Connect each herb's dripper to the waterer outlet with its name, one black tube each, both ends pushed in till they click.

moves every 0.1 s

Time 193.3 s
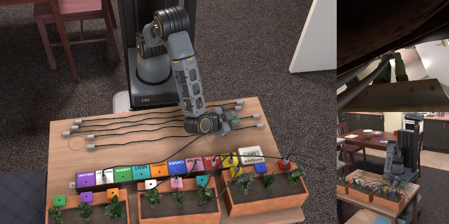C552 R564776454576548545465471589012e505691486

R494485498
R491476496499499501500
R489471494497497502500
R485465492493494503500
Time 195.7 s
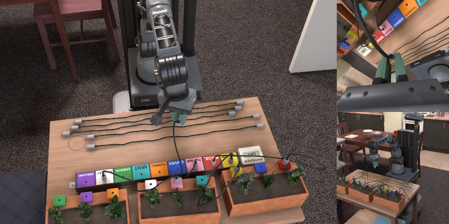C552 R510721412511599493408513536012e492681500

R470499475485489507500
R472504474485489507500
R473508474484489507500
R476514473484489507500
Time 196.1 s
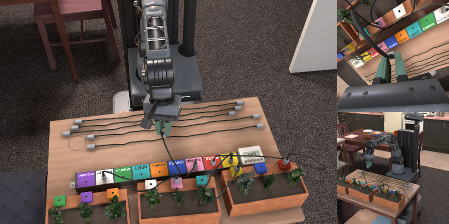C552 R498723402504596473402509518012e489681500

R479519472485489507500
R483527472486489507500
R487532473487491506500
R491532476490494504500
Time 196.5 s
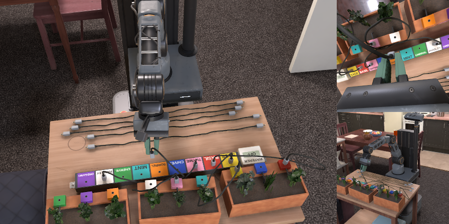C552 R490733390501589454400501501012e488682498

R496529480495497502500
R499523486
R500516491499499500500
R500508495
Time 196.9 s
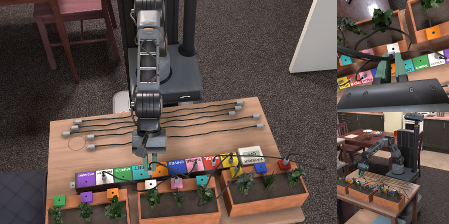C552 R489742384500587451400499498012e487685493

hold
hold
hold
R501506499500501500500
R501512498
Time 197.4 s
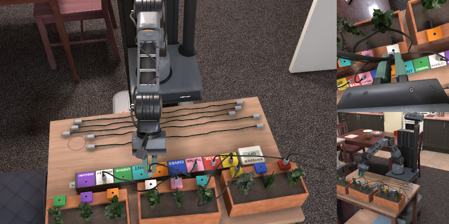C552 R489744383500587450400499498012e487685492

R501515498500501500500
R500513499
R500511499500501500500
R500509500
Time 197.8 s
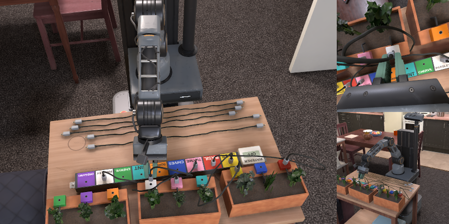C552 R489749383500587450400499499012e488686490

R500506500
R500505500
R500505500
R500506500501500500500
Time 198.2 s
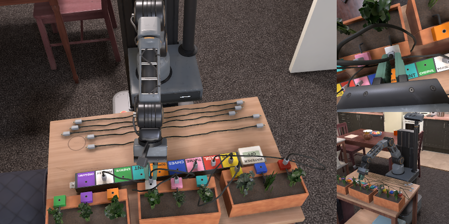C552 R489752382500587450400499500012e488686490

R500506500
R500509500502500500500
R500511500503500500500
R500513500
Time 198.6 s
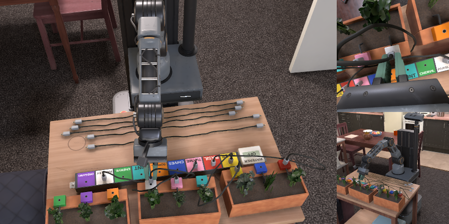C552 R489752382500586450400499499012e488687489

R500514501
R500515501504500500500
R500516501
R500517500
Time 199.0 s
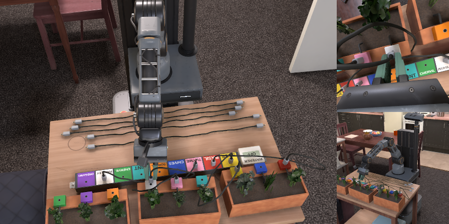C552 R489752383500586450400499499013e488687489

hold
hold
R499513500504500500500
hold
hold
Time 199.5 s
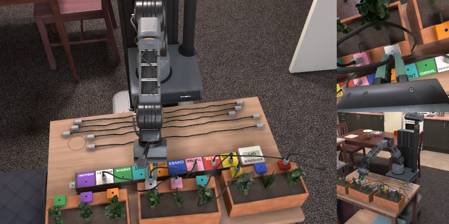C552 R489753383500587450400500499012e488687489

R500514500
R500516500504500500500
R500517500
R500517500
R500514499504500500500
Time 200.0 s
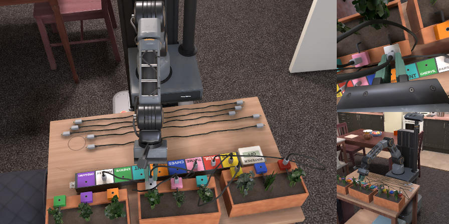C552 R489754383500587451400499499013e488687489

hold
hold
R500509500502500500500
R500504501501501500500
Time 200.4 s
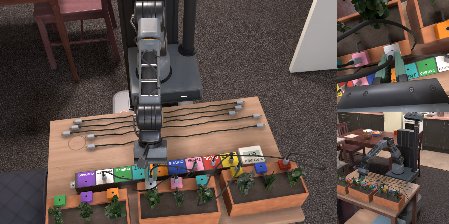C552 R489754383500587451400499499012e488687489

R500501501
R500498500501500500500
R500497498500500500500
R500498496499501500500
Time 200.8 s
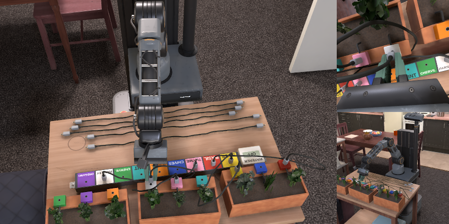C552 R489754383499587451400499500012e488687489

R500501496
R500503498
R500504500
R500505500
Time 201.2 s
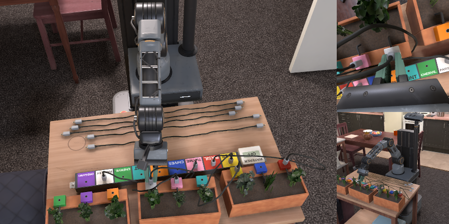C552 R489754382499587451400499501012e488687488

R500506500
R500507500501501500500
R500508500502501500500
R500508499
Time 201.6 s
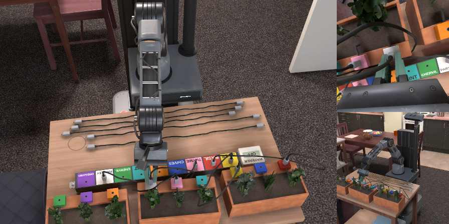C552 R489755382498587451400499502012e488688488

hold
hold
R501505500506500500500
R501504500510500500500
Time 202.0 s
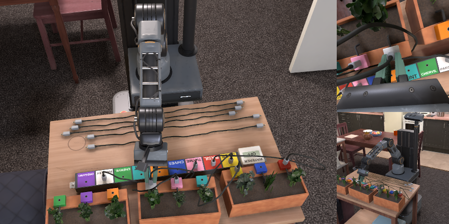C552 R489755382498589454400499502012e488688487

R501503501513499499500
R500503502514499499500
R500503503514500500500
R500503503512500500500
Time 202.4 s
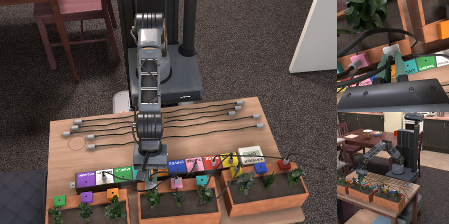C552 R489755382499595470400499502012e488692482

R501505503508500500500
R501508503505500500500
R501509503504500500500
R501510502
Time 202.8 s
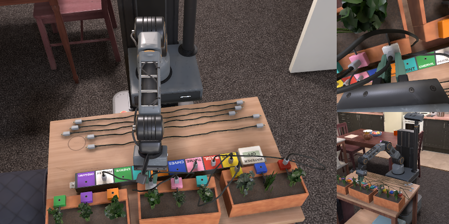C552 R489755382499597474400499502012e488694479

R500510502
hold
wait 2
R500505501502500500500
R500502501501500500500
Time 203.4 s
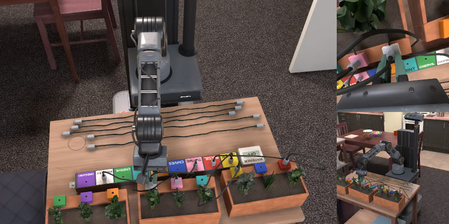C552 R489756382499597474400500502012e488695479

R500500501
R500499501500500500500
R500500501
hold
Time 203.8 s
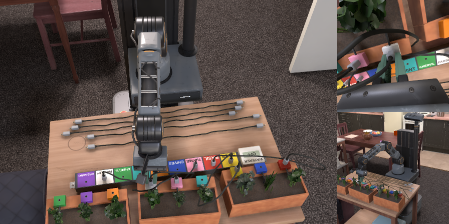C552 R489756382499596474400500502012e488694480

R500501501
hold
hold
R500501501501500500512
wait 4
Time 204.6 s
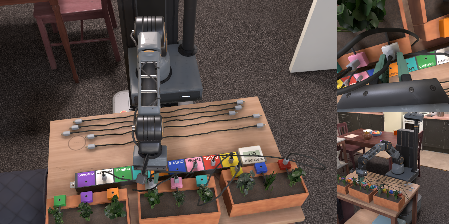C552 R489756383499597474400500502024e488694479

hold
R500495502
R500489506
R501480511500501500500
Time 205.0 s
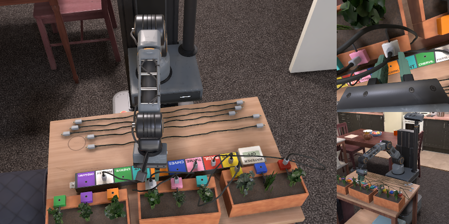C552 R489754384499597474400500502024e488693481

R502473516501501499500
R504467520503503497500
R506462524505506495500
R509459526508510493500
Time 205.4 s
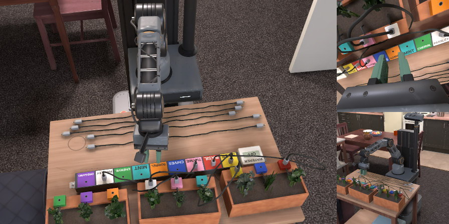C552 R491739393503598479400505508024e488688488

R513461527510512492500
R517465527512513490500
R522470527512513490500
R528475527512513490500
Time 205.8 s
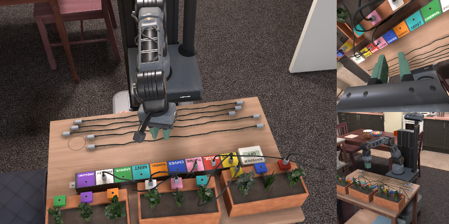C552 R499725404513599493405515528024e488685492

R534482527512513490500
R538490526512513490500
R540497523511513490500
R542503522511513490500
